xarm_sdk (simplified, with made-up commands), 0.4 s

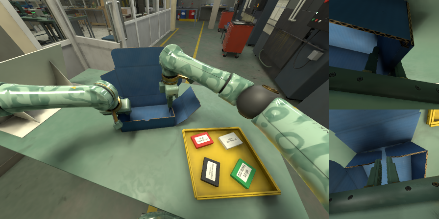R 569 -25 80, -2 -1 -100, -99 -14 2, 12. L 540 197 43, 46 3 -89, -13 99 -4, 24. Base. Head 0 46. Camera 180 -1 440, 70 0 -72, 0 -100 0
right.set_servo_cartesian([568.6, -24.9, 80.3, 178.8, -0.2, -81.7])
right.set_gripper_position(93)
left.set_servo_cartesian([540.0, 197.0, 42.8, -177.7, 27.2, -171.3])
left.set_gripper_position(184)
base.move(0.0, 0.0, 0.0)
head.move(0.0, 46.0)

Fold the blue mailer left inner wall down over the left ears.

right.set_servo_cartesian([569.2, -25.0, 72.5, 178.4, -0.3, -81.8])
right.set_gripper_position(111)
left.set_servo_cartesian([540.6, 203.7, 38.3, -179.5, 26.9, -172.1])
left.set_gripper_position(112)
base.move(0.0, 0.1, 0.0)
head.move(0.1, 46.0)
